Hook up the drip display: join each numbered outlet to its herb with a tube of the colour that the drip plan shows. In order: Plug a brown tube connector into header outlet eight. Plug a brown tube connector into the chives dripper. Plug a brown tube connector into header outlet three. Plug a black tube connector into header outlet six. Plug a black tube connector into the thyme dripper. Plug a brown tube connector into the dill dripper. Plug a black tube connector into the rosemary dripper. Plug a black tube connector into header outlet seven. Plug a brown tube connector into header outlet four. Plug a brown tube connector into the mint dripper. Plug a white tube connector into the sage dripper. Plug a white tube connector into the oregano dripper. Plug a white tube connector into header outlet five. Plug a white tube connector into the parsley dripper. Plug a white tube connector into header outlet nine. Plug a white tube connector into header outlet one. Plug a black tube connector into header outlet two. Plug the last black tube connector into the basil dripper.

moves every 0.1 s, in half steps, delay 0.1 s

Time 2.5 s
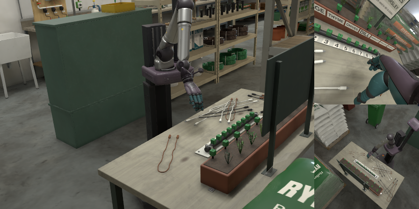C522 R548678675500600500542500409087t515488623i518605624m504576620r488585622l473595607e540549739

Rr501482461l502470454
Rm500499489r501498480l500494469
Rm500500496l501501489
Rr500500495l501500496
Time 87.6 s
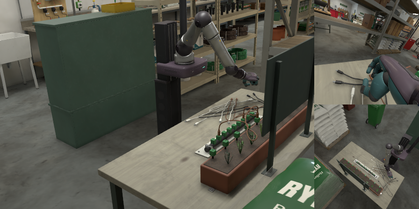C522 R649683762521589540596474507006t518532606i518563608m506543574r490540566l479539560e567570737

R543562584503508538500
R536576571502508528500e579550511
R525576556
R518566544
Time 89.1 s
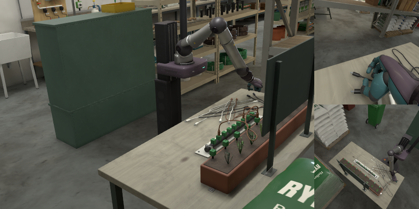C522 R659701781499591542600500502006t518532606i518563608m506543574r490540566l479539560e588580740

hold
hold
R502512518
R507526535
R512536545
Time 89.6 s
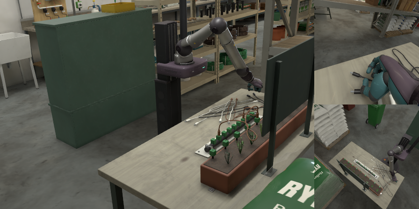C522 R659703783499590543600500502006t518532606i518563608m506543574r490540566l479539560e589583739

R512536543500498500500
R509536535
R506534525
R503530512
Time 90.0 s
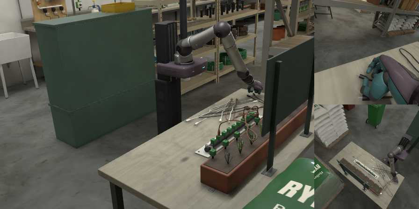C522 R661708789498590543600501503006t518532606i518563608m506543574r490540566l479539560e594587741

R500526506
R498522504
R498518502
R498512500
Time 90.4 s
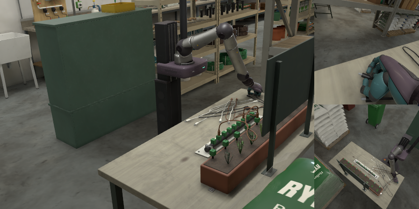C522 R662713790498590543600500503006t518532606i518563608m506543574r490540566l479539560e598590743

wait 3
R498498500
R498496500
Ri499500501
Rt499500501
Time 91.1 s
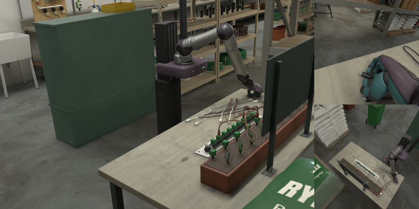C522 R662714790498591542600500503006t518531606i518563608m506543574r490540566l479539560e599591743

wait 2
Rt500505500i501494500
hold
Ri501494499
Rt501500498i501497498
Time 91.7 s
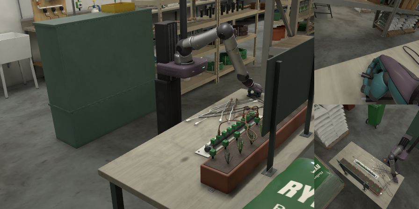C522 R662713790498591542600500503002t517534607i518559609m506543574r490540566l479539560e599590743

Rt501508495i502490494m500500498r500500498l500500498
Rt502515491i503485490m500500497r500500497
Rt502517490i503484489m500500497l501500497
Rt502517490i503484490m500500497r500500497l501501497
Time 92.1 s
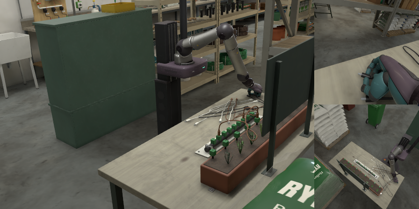C522 R662713790498591542600500503000t518535606i519557607m506543572r490540565l479539558e599590743

Rm500500497r500500497
Rt502513493i503487493m500500497r500500497l501500498
Rt501508496i502491496m500500497r500500497l500500498
Rt501507497i502492496m500500497l500500498
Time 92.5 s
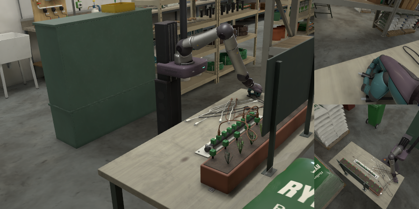C522 R662713790498591542600500503000t518536606i518557608m506543569r490540561l479540555e599590743

Rm500500497r500501497l500500498
R498490500m500500497l500501498
R498474500
R494452498m500501498r499501498
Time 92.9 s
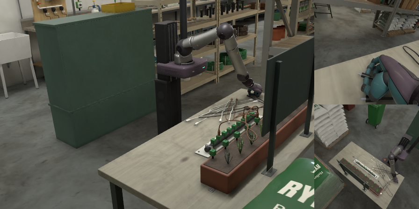C522 R662713790498590543600500503000t518535606i520557608m506543565r491541558l479540553e599590743

R491430491498500498500
R480416472496498498500m500501499r499501499l500501499e428448472
R466408449492498499500e422422492
R452406428488496499500t501509495i501490494m500501500r500502499e426400522
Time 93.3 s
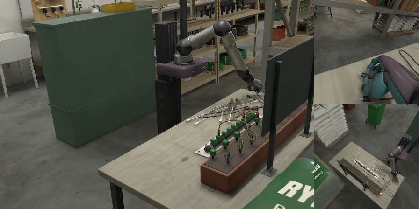C522 R661704789499591542600500503001t518535606i520557608m506544563r490542556l478541552e592584742

R445406417480494498500t501511494i501488493e437382557
R441412413474492498500t502513493i502487492e442384575
R437416411470490500500t502515492i503485491e441394581
R436426404466490497500t502516491i503484490e440410573
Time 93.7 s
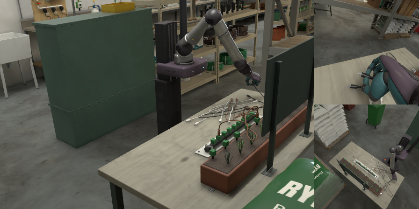C522 R653689776499594533600499506001t518535606i518557608m506545563r490543556l478542551e581566747

R432436398464488497500t503517490i504484489e439426561
R431448394462488495500e438444545
R427460390462488495500t502515491i503485490e439460529
R427470388462490495500t502513492i503487492m500500499e439472513
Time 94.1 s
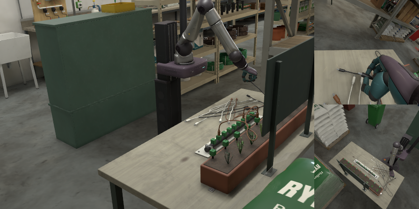C522 R643678759499599514599499512000t518536606i519557608m506545563r490543556l478542551e570553757

R425480387462490495500t501509495i502491495l500500499
R425486385462490493500t501507497i502492496
R425490385462488493500
R423492385465488491500
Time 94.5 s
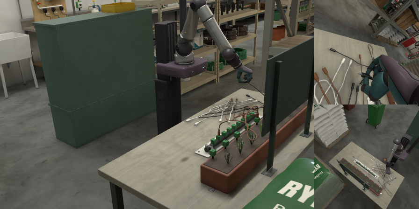C522 R631674740503600493598499518001t518535606i519557608m506545562r490543556l478542550e560549758

R423492385465488491500e432506472
R423492385463490491500
R425490385463490489500
R425490383463490489500
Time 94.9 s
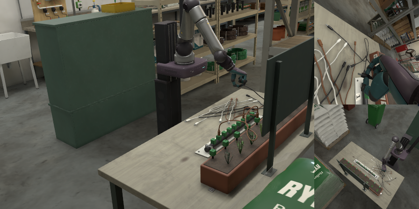C522 R619673720508596473597499525001t518535606i520557608m506545562r490543555l478542550e550550755

R425490383463488489500e429522466
R423492383463488489500t501509495m500500501l500500501
R423492383463490487500t502511494i501490494
R421492385463490485500t502512494i501489493
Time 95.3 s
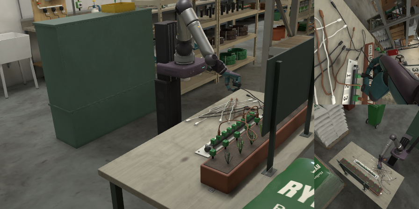C522 R608671701516588455595499532001t517535606i520557608m506545562r490543555l478542550e538553749

R421492385463490485500
R423492383463488485500t502513493i501488493l501500500e433546462
R423492383463488485500t502508496i501492496m500500499e433552462
R423492383465488483500i501493496e435558460
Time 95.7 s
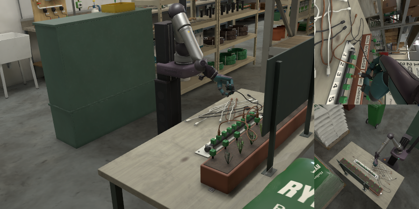C522 R595670681526575439593498538001t517535606i519557608m506545563r490543556l478542551e528559744

R425492383465490483500e439564459
R442494379465490481500
R468498375467490483500
R500510378469490483500
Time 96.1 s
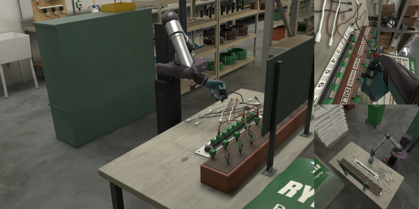C522 R584668661537559428590498544001t517535606i519557608m506545562r490543556l478542551e518569737

R528528386475492486500
R538548409481494488500t502510495i501491495m500500501
R533566439487498493500t502512494i501489494e510600447
R521572468t503514493i502488493e503584462
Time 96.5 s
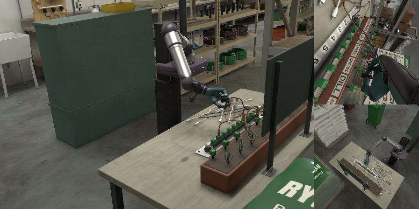C522 R586671641545545423587497549001t518535606i519557608m506545562r490543556l478542551e518585726

R509570487t503515491i503486491
R504560496t503516491
R502550500
R502540502i503485491
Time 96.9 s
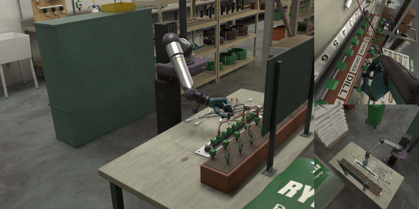C522 R589684637546542422587498549001t518535606i519557608m506545563r490543556l478542551e518599720

R502532504
R502522504t502512494i502489494m500500499
R500512502t501507496i501493496
hold
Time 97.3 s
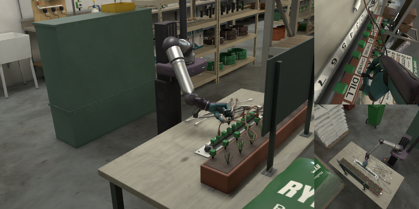C522 R589689637546542421587498549001t518535606i519557608m506545563r490543556l478542551e518602719

Ri500492496
hold
hold
hold
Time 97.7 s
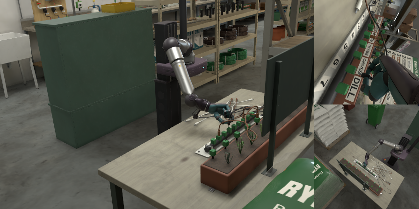C522 R589689637546542421587498549001t518535606i518557608m506545562r490543556l478542551e519602719

Rt501509496
R501496506i502491495
Rm500500501
Rt501510495
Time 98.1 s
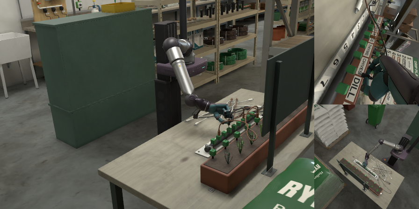C522 R589689637546542421587498549001t518535606i518557608m506545562r490543556l478542551e519602719

hold
R500498502
hold
hold
R502506502499500494500
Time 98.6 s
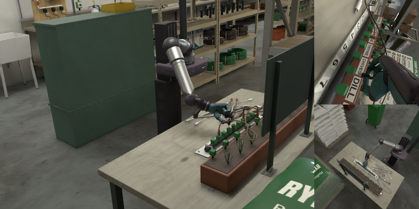C522 R589689637546542421587498549001t518535606i519557608m506545563r490543556l478542551e519602719

R504512502497504490500
R502514502497504490500
R502512502
R500508504
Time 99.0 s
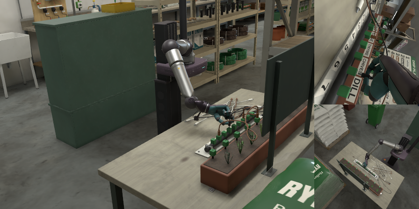C522 R590691637546539420587494548001t518535606i519557608m506545563r490543556l478542551e517605719

R500508504498500500500
R500510504
R500510502
R500508502t502511495i502490494
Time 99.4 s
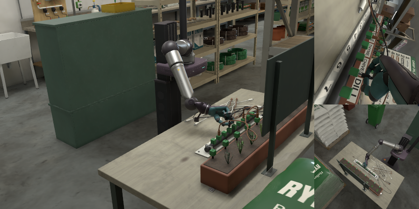C522 R590692637546538420588494548001t517535606i519557608m506545563r490543556l478542551e517607719

Rt503512494i502488493
Rt503514493i502486492
Rt503516491i501485490
Rt503518490i503484489
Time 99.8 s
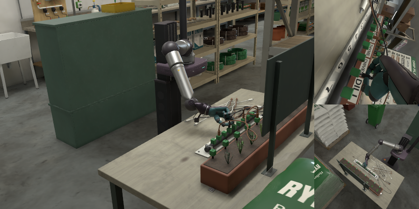C522 R590693637546538420588494548001t517535606i518557608m506545563r490543556l478542551e517608718

hold
R500504502i503484489
R498510502
R498516502500500498500
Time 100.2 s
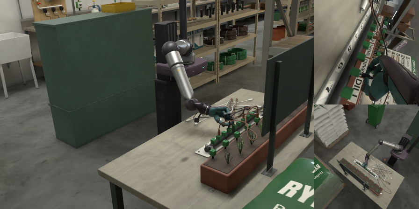C522 R590693637546538420588494548001t517535606i519557608m506545563r490543556l478542551e517608718

R498520504
R498522504
R498520504502500500500
R498520504
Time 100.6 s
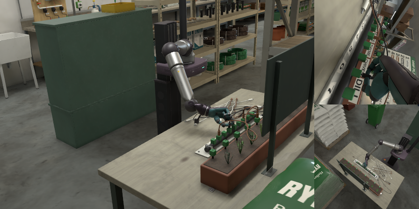C522 R590694637547537420587493548000t515536606i519557608m506545563r490543556l478542551e517609718

R498516504
hold
R496514506502500500500
Re492514499
hold
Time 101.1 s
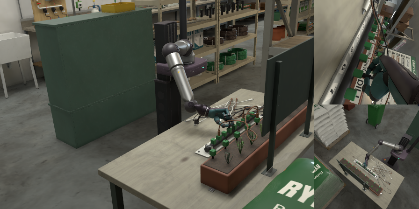C522 R590695637547537420587493548000t516536606i519557608m506545563r490543556l478542551e517610718

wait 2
Rt506517490
hold
R498512506
R498506506
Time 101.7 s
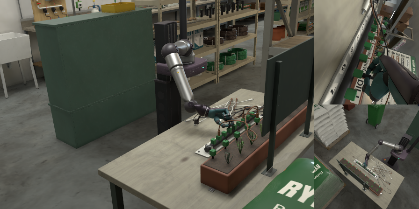C522 R589695637547538420587492548000t516536606i519557608m506545563r490543556l478542551e516611718

R498498506t505513493i503487492
R498498506500500500500t502505498i501495498
Rt499499500i500501500
Rt499496501i500503500
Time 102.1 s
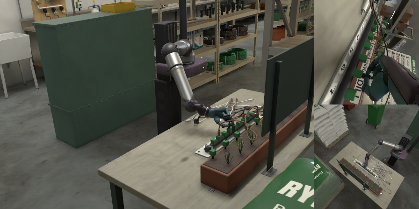C522 R589695637547538421587492548001t516535606i518557608m506545563r490543556l478542551e516610718

R498500504t500495501i500505500
Rt501494500i499506500m500499505r500498504l500498504
Rt501498500i499505500m500500506l500499503
Rt501500499i499502499m500500506r500498507l501498506
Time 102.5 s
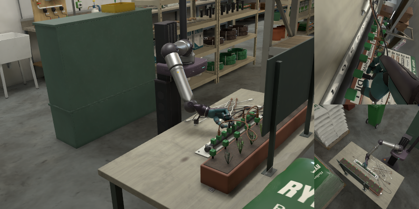C522 R589695638547538420587492548010t516529607i518563608m506544565r490542558l478541553e516610718

R500496504t501501500m500500506r500499504l501500503
R495496512m500499505r500500504l500500503
R488494523m500500502r500500502l500500502
R481492535m500500502r500500502
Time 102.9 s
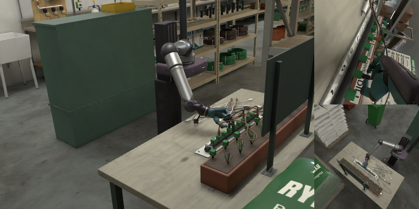C522 R588695639547538420587492548009t517530607i518564607m506544573r490541564l478540557e515609719

R476486546r500500502
R472466552l501500501
R472442552r500499501
R474424546e467424537
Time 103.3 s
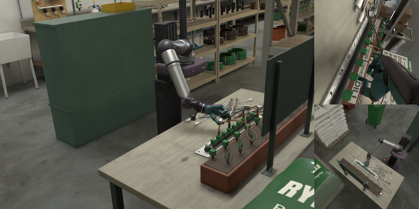C522 R585692645547538420587492548009t517530607i518564607m506544574r490541565l479540559e511605721

R481422537l500499501e475428536
R488442525
R495466514
hold
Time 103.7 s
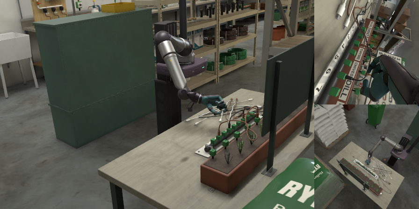C522 R582681650547538420587492548009t517530607i518564607m506544574r490540566l479539560e507594727

hold
hold
R518498524502502500500
R538498545508504501500t501503498i501498499l500501499
R560498569520508502500t501501499i500500501l500501500
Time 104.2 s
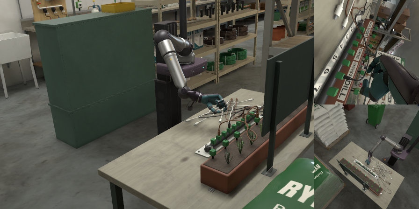C522 R582680651547538420587492548009t517530607i518564607m506544574r490540566l479539560e506592727

R568498580532512503500t500503499i500498500l500500499e511466511
R568498580540516501500t500505498i500495498m500500497r500500497l501500498e517462511
R560498573544518502500t500507498i501493497e523462510
R555498567546516502500t500499501i500499500m500500501r500500501l500500501e532462507
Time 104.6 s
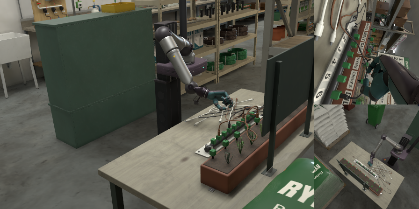C522 R592680662542550424590486541005t517533605i518562607m506544573r490540565l479539559e508587729

R553496563548516502500t500496502i499503502m500500502r500500502l500500502e536462507
R551498560548514502500e540464505
R553498561550514502500m500500501e542466505
R553498561548514502500
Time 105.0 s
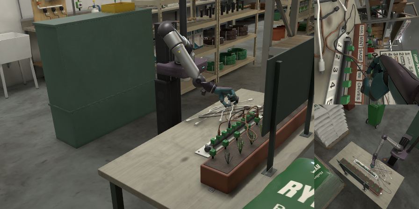C522 R602681674534571438594477526006t518532606i518562608m506544573r490540566l479539559e515580730

R553498563548514502500
R555498565548514502500
R555498565550514502500
R557498565550514504500
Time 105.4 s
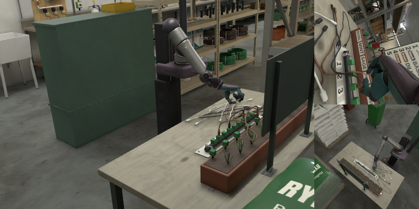C522 R610682683530584455595473513006t518532606i518562608m506544574r490540566l479539559e521576731

R557498567548512504500
R560498571548512504500
R562500573548514506500
R566500578548516506500e577478510
